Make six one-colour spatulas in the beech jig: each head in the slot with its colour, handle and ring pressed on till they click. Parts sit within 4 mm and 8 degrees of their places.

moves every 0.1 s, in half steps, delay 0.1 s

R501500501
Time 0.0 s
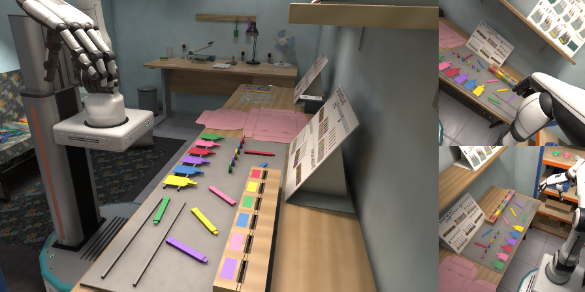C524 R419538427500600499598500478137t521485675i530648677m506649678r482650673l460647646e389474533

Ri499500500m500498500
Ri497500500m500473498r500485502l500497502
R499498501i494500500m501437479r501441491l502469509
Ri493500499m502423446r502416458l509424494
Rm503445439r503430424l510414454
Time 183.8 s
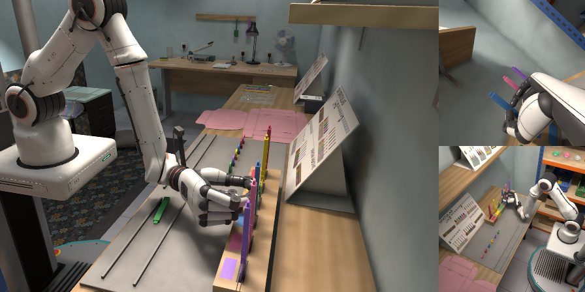C524 R524590389599500489489491401002t527549655i526580657m509564589r486561579l469559572e431500440

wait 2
R497506500
hold
Rt498509495i502492496
R497506500
hold
Ri501492496
Rt498510495i501491495
R497498500
R497492500
R497492500
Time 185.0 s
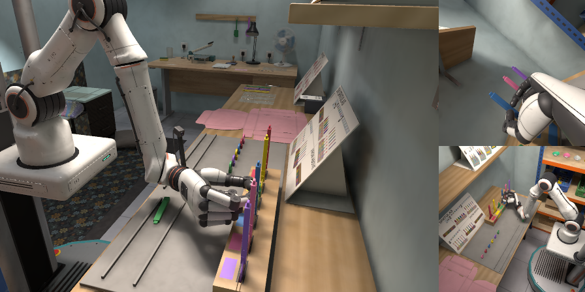C524 R524590389599501489489491401002t526549655i526581657m509564589r486561579l469559572e431500440

hold
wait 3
R499500499
R500502497
R499502499501500501500
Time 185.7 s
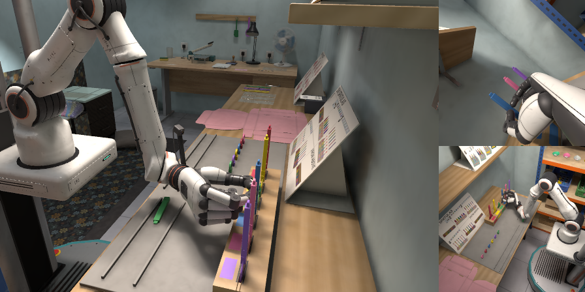C524 R524589389599501489489491401002t526549655i526581657m509564589r486561579l469559572e431500440

R499502499
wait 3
Rt499505498i501495498
Rt500501500i500499500
Rt500499500i500501500
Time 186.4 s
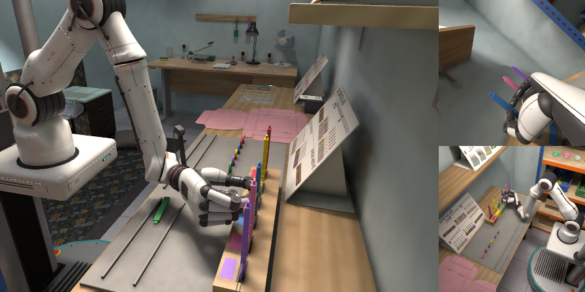C524 R524590389599501489489492401002t526549655i526581657m509564589r486561579l469559572e431500440

Rt500498500i500502500
Rt500497500i500503500
Rt500497500i500504500m500500501r500500501l500500501
Rt499497499i499505499m500499507r500499502l500499502
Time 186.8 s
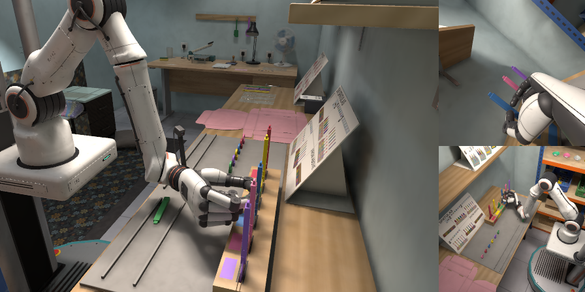C524 R524590389599501489489492401006t526547655i526583657m509564589r486561579l469559572e431500440

Rt499499499m500499508r500497508l501497507
Rt499500500m500500508r500498505l501498505
Rm500500506r500498509l501498508
Rm500500503r500499507l501499506
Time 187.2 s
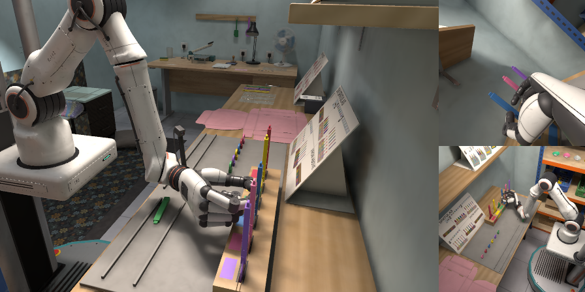C524 R524590389599501489489492401009t525545655i525588657m509563597r486559586l469557578e431500440

Rm500500503r500499507l501499505
Rm500500503r500500503
Rr500500501l500500501
Rm500500503
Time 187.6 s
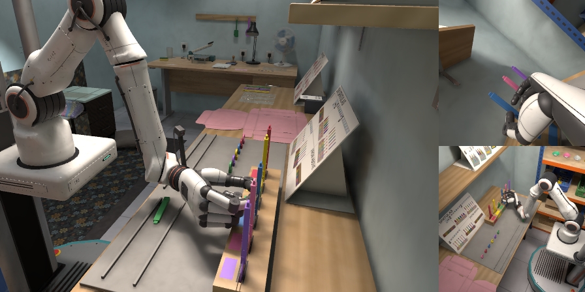C524 R524590389599501489489492401009t525545655i525588657m509563601r486557593l470555584e431500440

R496498501t500498500i500502500
R493498501m500499502
R487496501i500501500m500499502
R480494502
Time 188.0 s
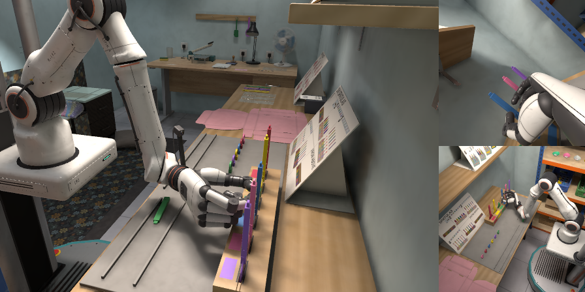C524 R523590389599501489489492401011t525544655i525590657m509562604r486557593l469555584e431500440

R470494506499502501500
R463492507496506504500
R456494511492508512500
R453496517488512519500
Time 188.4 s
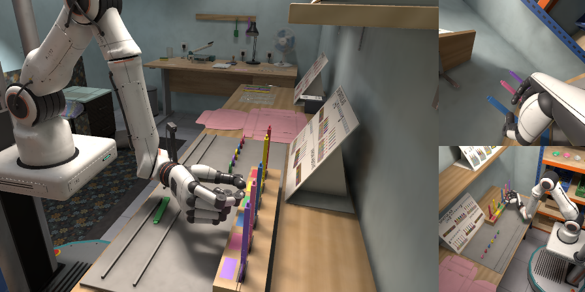C524 R515589391599506485486488402011t525544655i525590657m509562605r486557593l469555584e427496442

R453500522486514526500
R454504527483518535500
R458506528482518539500
R461508531483518543500
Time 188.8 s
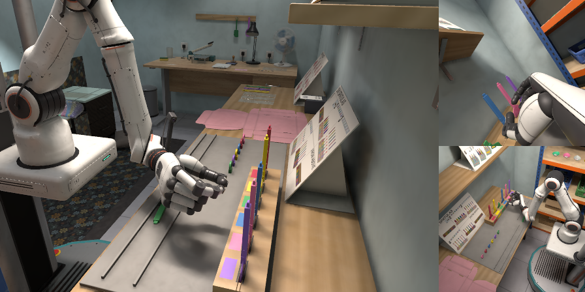C524 R506591394593525473479474406011t525544655i525590657m509562605r486557593l469555584e422491448

R462508530484518545500
R461510528489518543500
R462512527493516545500
R465512527497514544500
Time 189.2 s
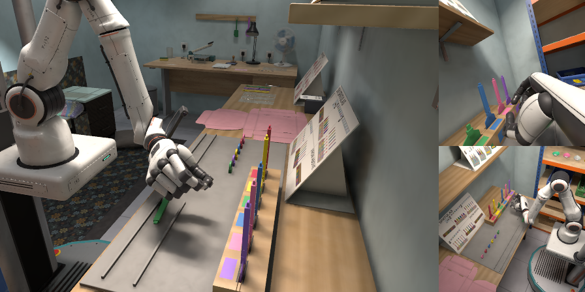C524 R496594400575550457478457412011t525544655i525590657m509562605r486557593l469555584e415485457

R464510526501514542500
R464512526508514541500
R465512524513512540500
R465512521517510539500
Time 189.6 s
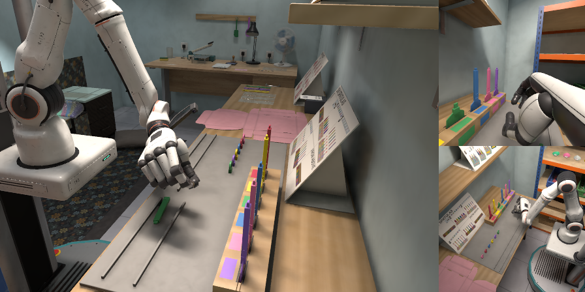C524 R486599406548573452484454413011t525544655i525590657m509562605r486557593l469555584e404480462

R462512521521510538500
R464512523526510536500
R464514520529508534500
R464514517531506531500
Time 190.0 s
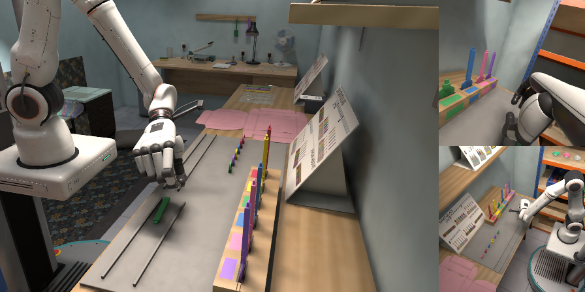C524 R477602410526589462487464408011t525544655i525590657m509562605r486557593l469555584e397478462

R464514517534506528500
R465516516536506524500
R470518515533504518500
R474520510529502514500
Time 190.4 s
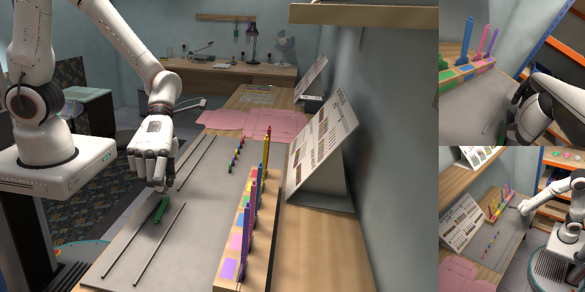C524 R468607415507599485488486402011t525544655i525590657m509562605r486557593l469555584e390476460

R481522506522500509500
R487520504514500506500
R491516503
R496512501501500501500
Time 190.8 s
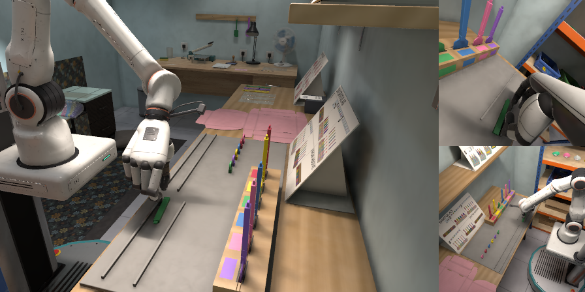C524 R464612418500600499488499401011t525544655i525590657m509562605r486557593l469555584e390476458

R497508500
hold
R499500499
hold
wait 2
